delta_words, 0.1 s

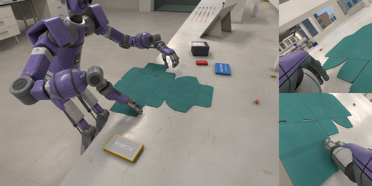R -110 574 710, -13 99 -2, 99 13 11, 29, tips 55 104 75, 27 143 97, 4 152 104, -18 145 97. L 193 552 1154, 26 91 -31, -59 40 70, 41, tips 16 -18 125, 21 -74 125, 4 -74 125, -12 -75 122. Base. Camera 1479, -1 55 83, 100 2 0

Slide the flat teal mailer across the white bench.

R right 10 up 16 near 7 ccw 1 open 1t501500500i500500501m501503495r500499501 L left 3 up 21 near 8 cw 1 open 8t500507499i500500500m500499500r500500500 B500500500
